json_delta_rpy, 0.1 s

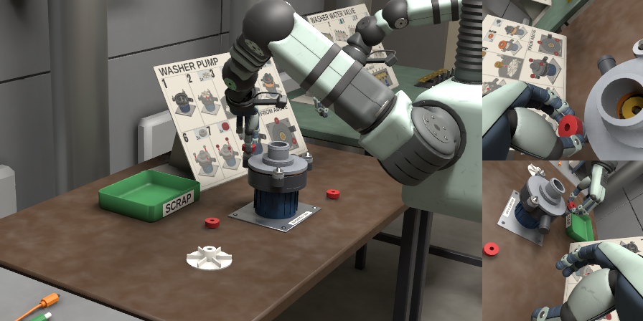R 424 -245 175, -1 0 -100, 47 88 0, 53, tips 13 6 105, 20 72 106, 6 72 105, -9 34 55. L 499 9 136, -1 0 -100, -42 91 1, 21, tips 13 -22 104, 20 -55 105, 5 -57 105, -8 -33 52. Base. Camera -331 1405 643, 49 -81 -32, -85 -53 3

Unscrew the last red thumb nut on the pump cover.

{"right": {"grip": 0.67}, "left": {"position": {"x": -0.1, "y": -0.7, "z": -0.8}, "rotation": {"roll": 0.0, "pitch": 0.0, "yaw": 12.9}, "grip": 0.09}}
